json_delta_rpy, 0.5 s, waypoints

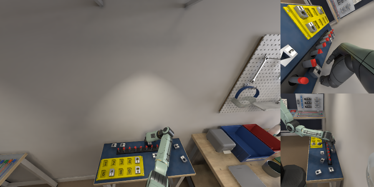R 653 -142 54, 42 0 -91, 2 100 1, 30, tips 19 22 149, 20 90 150, 8 52 89, -13 48 80. Base. Head -5 31. Camera 120 -8 921, 85 -7 -52, -8 -100 0

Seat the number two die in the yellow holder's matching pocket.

{"arm": {"position": {"x": 5.0, "y": -1.8, "z": -30.3}, "rotation": {"roll": -0.9, "pitch": -0.2, "yaw": 0.4}, "thumb": {"thumb_x": 0.1, "thumb_y": 0.9, "thumb_z": 0.0}, "index": {"index_x": -0.1, "index_y": -0.2, "index_z": 0.0}, "middle": {"middle_x": 0.1, "middle_y": 0.5, "middle_z": -0.4}, "ring": {"ring_x": 0.0, "ring_y": 0.0, "ring_z": 0.1}}}
